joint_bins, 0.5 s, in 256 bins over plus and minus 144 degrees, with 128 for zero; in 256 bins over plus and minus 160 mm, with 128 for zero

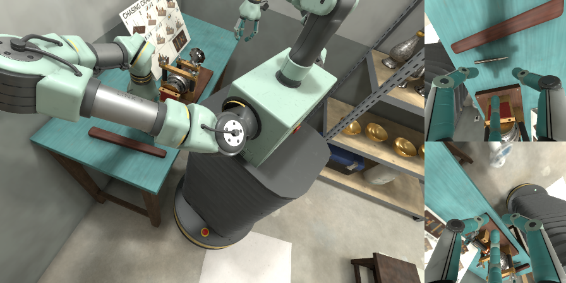R joints 110 66 -88 119 -120 131 47, 385 -338 1030, 0 0 -100, -76 65 0, 28, tips 0 -22 147, 19 11 147, -19 11 147. L joints 125 48 -126 136 -103 80 97, 349 220 931, 0 -1 -100, 76 65 0, 68, tips 0 42 147, 36 -21 146, -36 -21 147. Torso joints 306. Base. Camera -83 478 1522, 27 -50 -83, -71 -68 18

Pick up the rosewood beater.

128 128 128 128 128 128 128 50 128 128 128 128 128 128 128 128 128 124 138 129 127 121 135 154 122 128 128 128 128 128 128 128 128 128 128 128 128 128
